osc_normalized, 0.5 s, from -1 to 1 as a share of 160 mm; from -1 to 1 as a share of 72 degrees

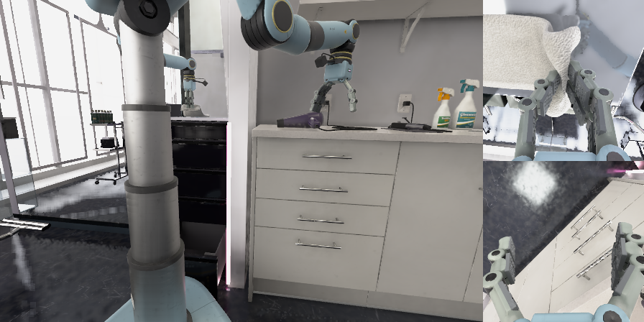R 498 -241 984, -9 0 -100, 0 100 0, 104. L 399 604 1015, 6 7 -100, -71 -70 -9, 8. Camera -159 -633 968, 59 78 -20, 80 -60 2

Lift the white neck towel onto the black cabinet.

[0.000, 0.000, 0.000, 0.000, 0.000, 0.000, -1.00, -0.155, -0.149, -0.196, -0.042, 0.036, -0.001, 0.38]
